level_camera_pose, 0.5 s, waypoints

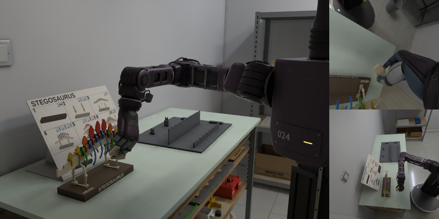R -127 305 850, -53 81 26, 40 51 -76, 12, tips 12 22 104, 12 56 105, 5 38 53, -8 36 47, -19 35 43. Base. Camera 474, 0 22 98, 100 0 0
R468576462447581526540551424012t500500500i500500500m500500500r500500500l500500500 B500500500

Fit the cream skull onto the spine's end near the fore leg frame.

R430574460441581496574551456000t501509498i501492498m500500501l500500501
